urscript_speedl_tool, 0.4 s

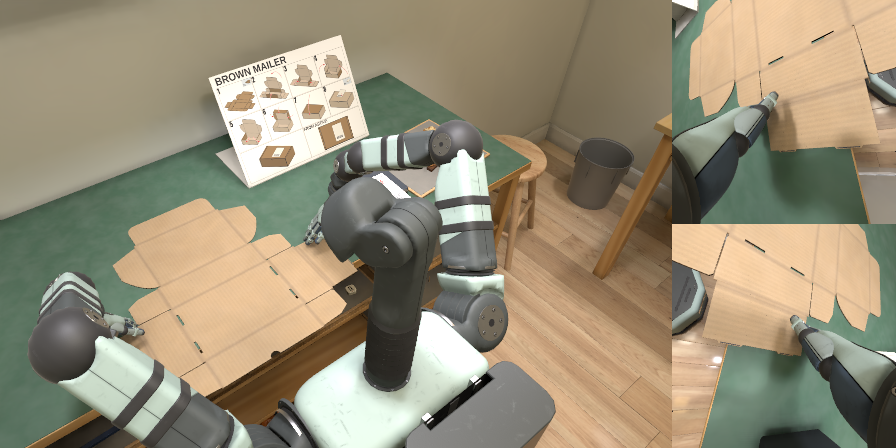R 24 925 917, 42 91 2, -91 42 -3, 25, tips 47 87 62, 22 121 81, 2 129 85, -15 122 82. L -430 926 579, -12 91 -40, -25 -42 -87, 24, tips 47 -87 63, 22 -117 85, 5 -129 85, -14 -119 85. Base. Camera 1753, 1 70 72, 100 -1 0

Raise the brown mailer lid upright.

speedl(in_tool([-0.013, -0.010, -0.039, 0.00, 0.00, 0.00]), a=5) # right
rq_move(182) # right
set_thumb([0.000, 0.000, 0.000]) # right
set_index([0.000, 0.000, 0.000]) # right
set_middle([0.003, 0.000, -0.001]) # right
set_ring([0.000, 0.000, 0.000]) # right
speedl(in_tool([-0.014, 0.010, -0.043, 0.00, 0.00, 0.00]), a=5) # left
rq_move(194) # left
set_thumb([0.000, 0.000, 0.000]) # left
set_index([-0.001, 0.001, 0.000]) # left
set_middle([-0.005, 0.004, 0.005]) # left
set_ring([0.000, 0.000, 0.000]) # left
set_base([0.000, 0.000, 0.000])
